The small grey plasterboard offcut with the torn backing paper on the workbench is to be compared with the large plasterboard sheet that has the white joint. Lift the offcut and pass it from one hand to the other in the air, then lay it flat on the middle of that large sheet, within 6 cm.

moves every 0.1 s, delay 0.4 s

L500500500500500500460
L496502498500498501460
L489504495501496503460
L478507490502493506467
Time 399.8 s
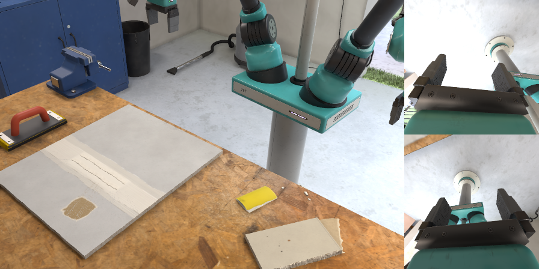C536 R467620570500600499430500572094 L626637443500600501430500572094

L468509485502489508500
L460513482503486510500
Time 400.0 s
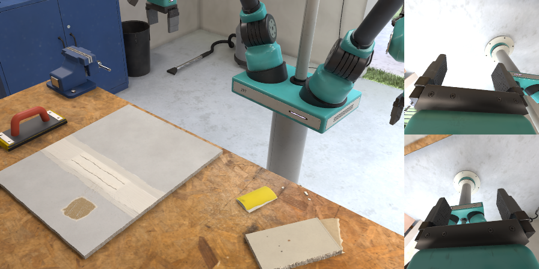C536 R467620570500600499430500572094 L626637443500600501430500571088

L459513481503486510500
L459513480503486511500
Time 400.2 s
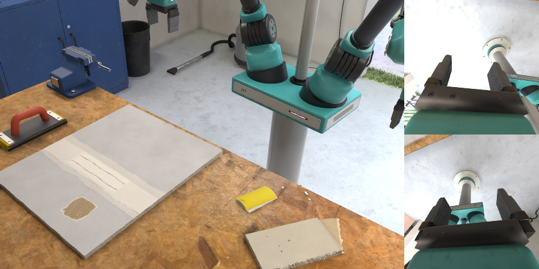C536 R467620570500600499430500572094 L621639441495600502426495567065

L458513480503485511500
L458513480503485511500
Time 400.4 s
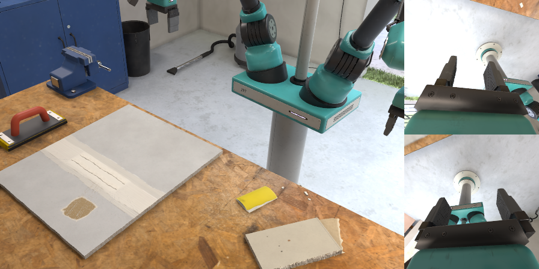C536 R467620570500600499430500572094 L612642437488599503420488559050

L459512480502486511500
L459512479502486511500
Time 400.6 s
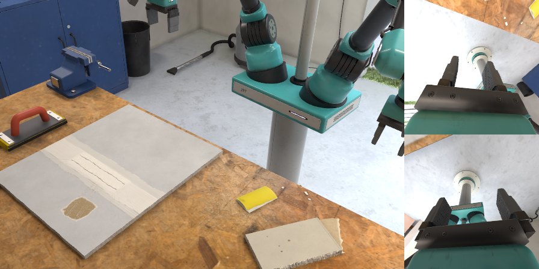C536 R467620570500600499430500572094 L603645433480598504415481550050

L458513479503485511500
L458513479503485511500
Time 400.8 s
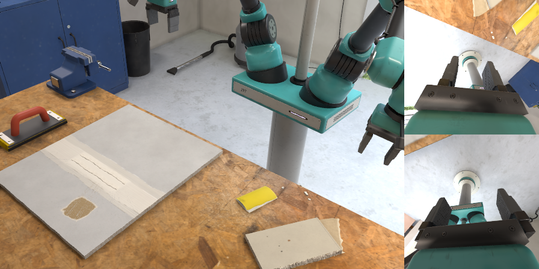C536 R467620570500600499430500572094 L596647429474596504413475541050

L459512480502485511500
L459512479502485511500
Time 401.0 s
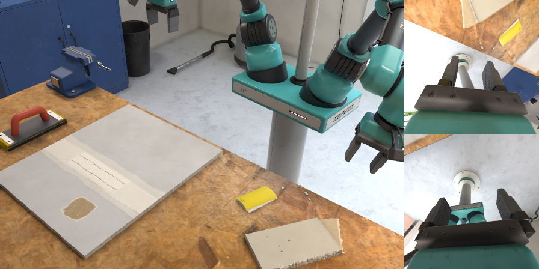C536 R467620570500600499430500572094 L585650424464593502411465529050

L459512479503485511500
L459512479503486511500
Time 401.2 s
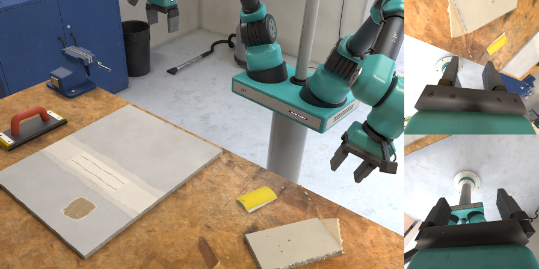C536 R467620570500600499430500572094 L578652420459591501411459520050

L461511480502486511500
L467510483502488509500
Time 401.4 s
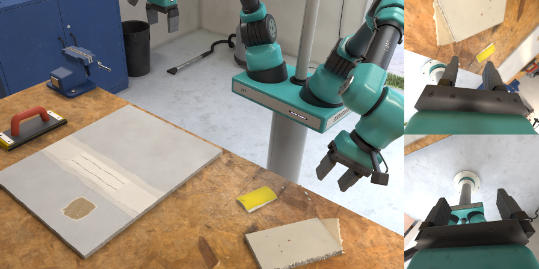C536 R467620570500600499430500572094 L567656415450587496413450507050

L477506488501491506500
L487504492500495504500
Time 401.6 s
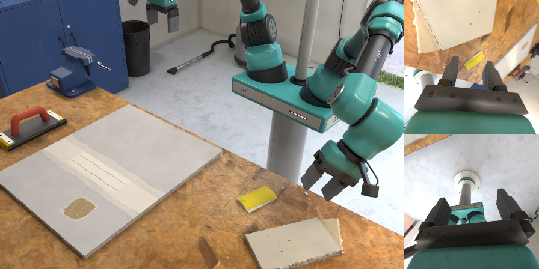C536 R467620570500600499430500572094 L558658410444583493417444496050

L495501497
hold
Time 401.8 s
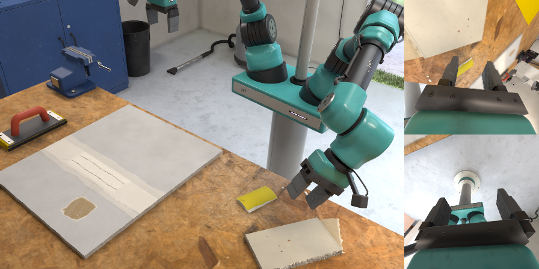C536 R467620570500600499430500572094 L550661407439579489422438487050

hold
L500502499
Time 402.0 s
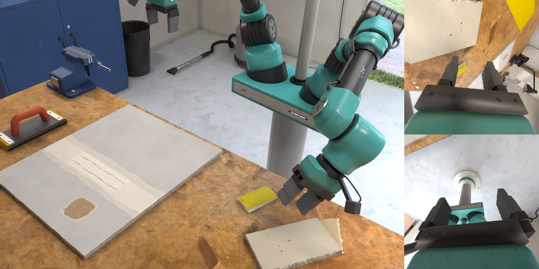C536 R467620570500600499430500572094 L547662405438577487425436484050

L499508496
L498516491
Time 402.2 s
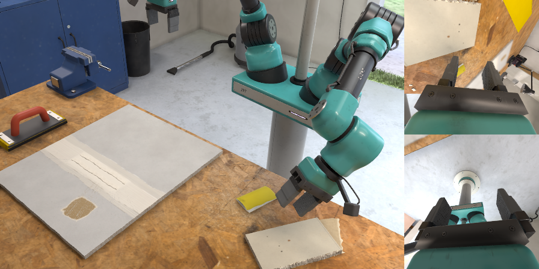C536 R467620570500600499430500572094 L547662405437577486425436484050

L496525486
L495531483
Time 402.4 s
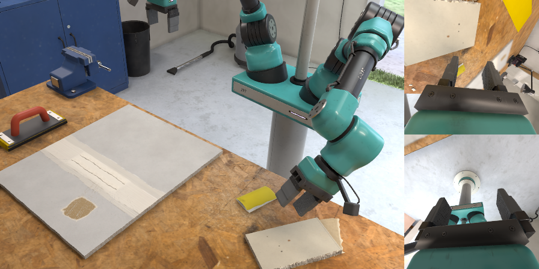C536 R467620570500600499430500572094 L547662405437577486425436484050

L496530487
L498523493
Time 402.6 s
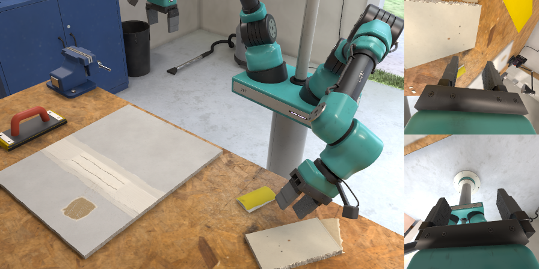C536 R467620570500600499430500572094 L546665403437577486425436484050

L499515497
L500509499
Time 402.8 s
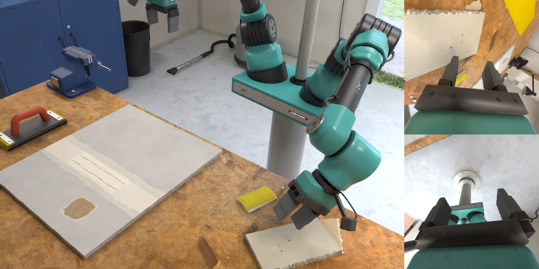C536 R467620570500600499430500572094 L545672399437577487425436484050

L500508500
hold
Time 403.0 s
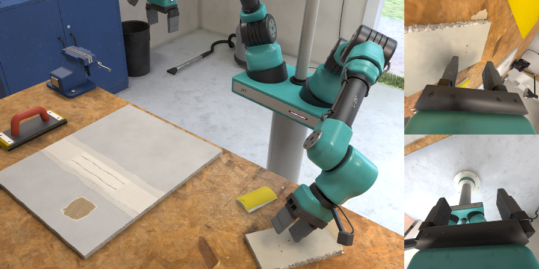C536 R467620570500600499430500572094 L545678397437577486425436484050

hold
L503506502
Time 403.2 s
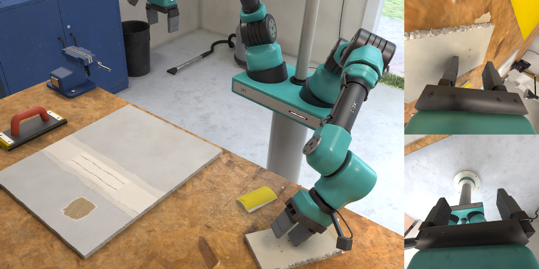C536 R467620570500600499430500572094 L545678397437577486425436484049

L509505505
L520505510
L528504514
L534504516
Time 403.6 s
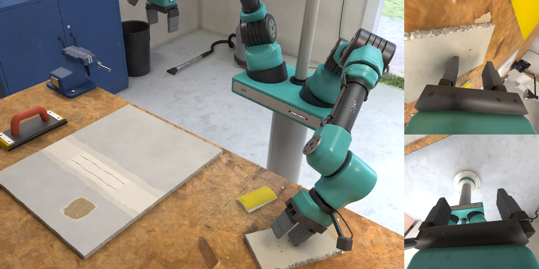C536 R467620570500600499430500572094 L545678397437577486425436484049

L535505517
L536505518
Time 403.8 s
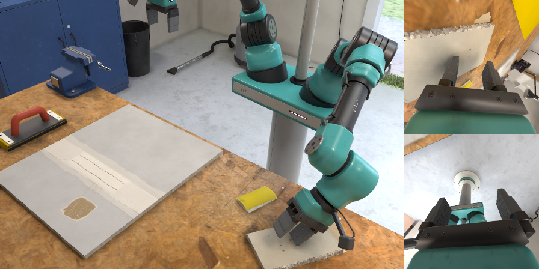C536 R467620570500600499430500572094 L547678399437577486425436484049

L537505518
L537505518
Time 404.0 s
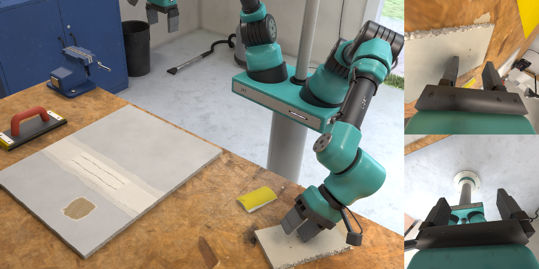C536 R466620570500600499430500572094 L554678402437576486425435484049

L535505518
L534505517
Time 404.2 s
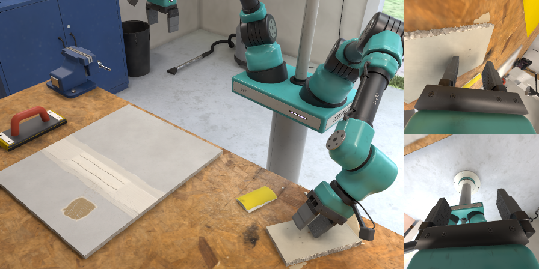C536 R466620570500600499430500572094 L561678405437576486426435484049

L531504516
L524501512
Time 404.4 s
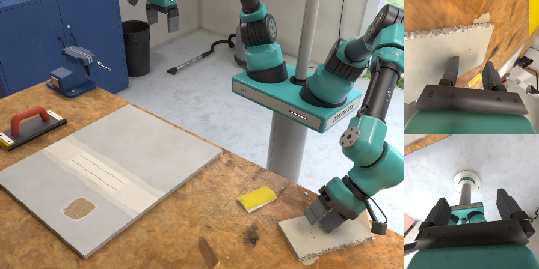C536 R467620570500600499430500572094 L569678409437576486426435484049

L515497507500500500500
L516492506499500504500
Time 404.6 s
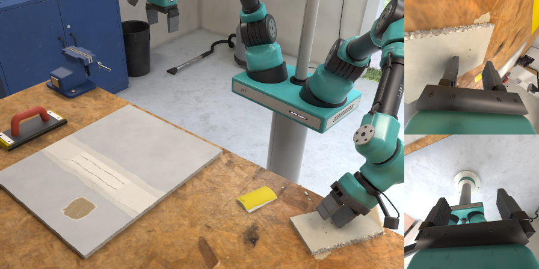C536 R467620570500600499430500572094 L575678412437576486426435484049

L522489509498499509500
L531492512497499514500
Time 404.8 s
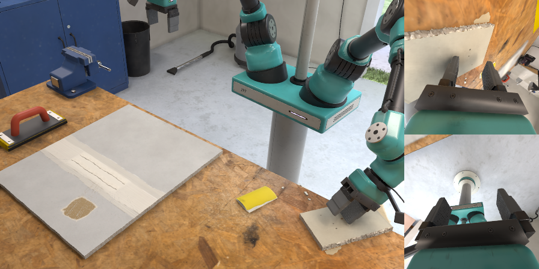C536 R467620570500600499430500572094 L583678415437576486426435484049

L536495515496499517500
L540497515495499519500
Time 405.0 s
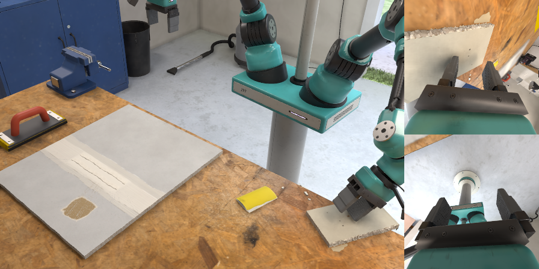C536 R467620570500600499430500572094 L585678416437576486426435484050

L540497515495499519530
L537502514496499519500
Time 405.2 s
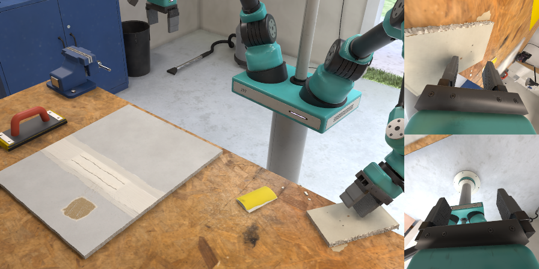C536 R467620570500600499430500572094 L591675419430570484432428484050

L531505512496498519500
L520514507495498518500
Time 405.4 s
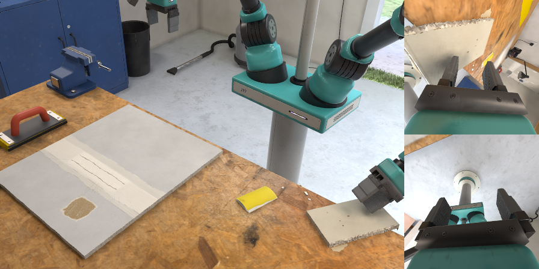C536 R466620570500600499430500572094 L599674422422559481442419486050

L512522504494498518500
L507527502495498519500
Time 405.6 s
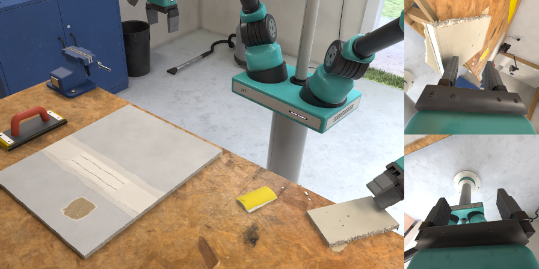C536 R467620570500600499430500572094 L606674424416550478451413488054

L506527502495498518500
L504522501496498514500
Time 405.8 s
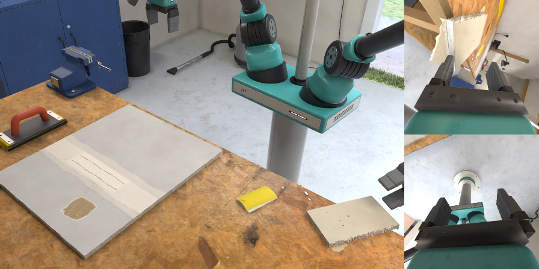C536 R467620570500600499430500572094 L614675427409534475467406491076

L502515501497499510500
L501507501
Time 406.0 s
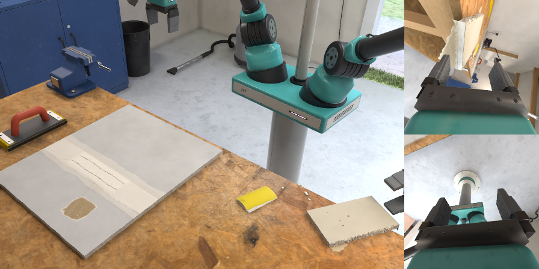C536 R467620570500600499430500572094 L616680428406520472481402495080

hold
hold
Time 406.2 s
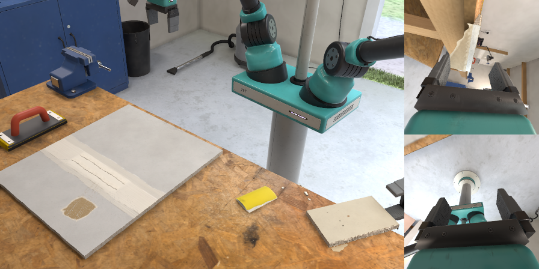C536 R467620570500600499430500572094 L617686428405507470493400498080

hold
L493500498
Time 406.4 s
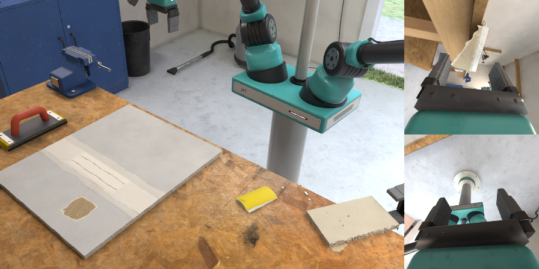C536 R467620570500600499430500572094 L617688428405501469499400500080

L486500495
L478500492
